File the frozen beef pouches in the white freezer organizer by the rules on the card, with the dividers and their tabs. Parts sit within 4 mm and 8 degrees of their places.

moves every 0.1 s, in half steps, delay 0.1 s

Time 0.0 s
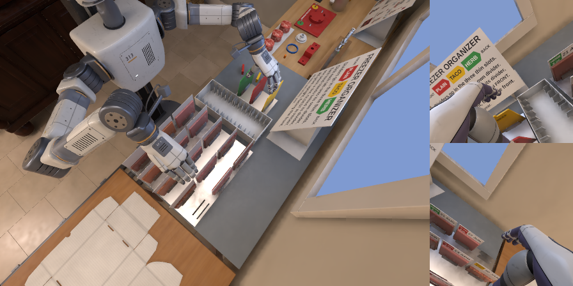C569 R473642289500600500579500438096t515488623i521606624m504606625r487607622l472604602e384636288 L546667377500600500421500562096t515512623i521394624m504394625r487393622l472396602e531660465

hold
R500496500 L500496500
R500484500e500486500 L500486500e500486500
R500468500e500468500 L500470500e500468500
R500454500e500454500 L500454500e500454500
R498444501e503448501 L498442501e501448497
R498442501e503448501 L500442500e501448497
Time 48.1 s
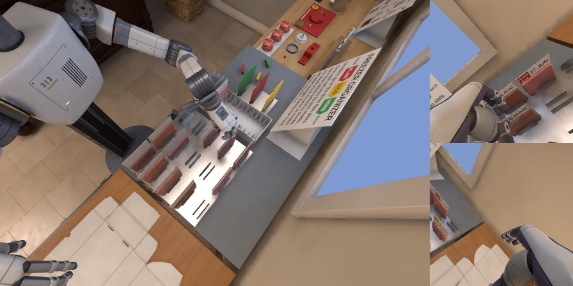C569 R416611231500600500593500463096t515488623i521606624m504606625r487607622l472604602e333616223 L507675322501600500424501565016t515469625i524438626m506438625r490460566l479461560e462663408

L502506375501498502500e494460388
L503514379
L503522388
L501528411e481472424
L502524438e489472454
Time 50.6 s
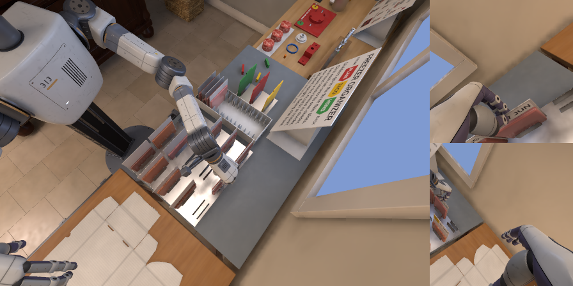C569 R416611231500600500593500463096t515488623i521606624m504606625r487607622l472604602e333616223 L508689284500600500422500563000t515458624i524449626m506448624r490460561l479461555e458653376

Lr500499497l500500498
hold
L500496500l500499498
Lr499499499
hold
hold
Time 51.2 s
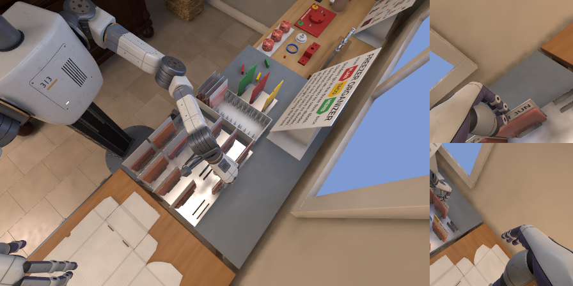C569 R417611231500600500593500463096t515488623i521606624m504606625r487607622l472604602e333616223 L509689284500600500422500563000t515458624i524449626m506448624r490458557l478459551e458653376

L498496501r500499499l500499499
L498492501
L498474501
L500450500499500498500
L500416500496500497500
L498388501496500497500
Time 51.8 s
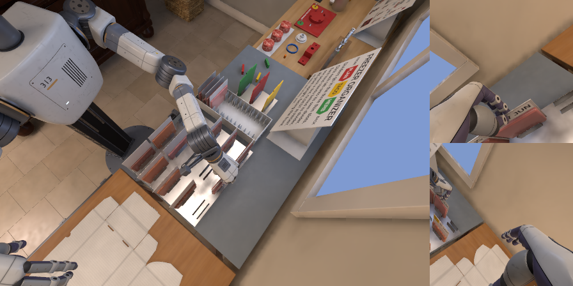C569 R417611231500600500593500463096t515488623i521606624m504606625r487607622l472604602e333616223 L508685284500600500422501563000t515458624i524449626m506448624r490457556l478458551e459651376

L499372503496500497500
L499370503498500496500
L500372504498500496500
L499374512498500496500e510434502
L500392543496500497500e520454530
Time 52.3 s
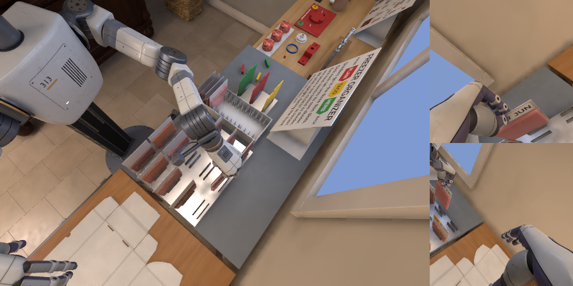C569 R417611231500600500593500463096t515488623i521606624m504606625r487607622l472604602e333616223 L508657285503600497422505563000t515458624i524449626m506448625r490457556l478458551e461639375

L501418576496500497500e528482562
L504458608496500500500e533514593
L505490622496500502500e528536605
L506514628497500504500e522544615
L505518626497500504500
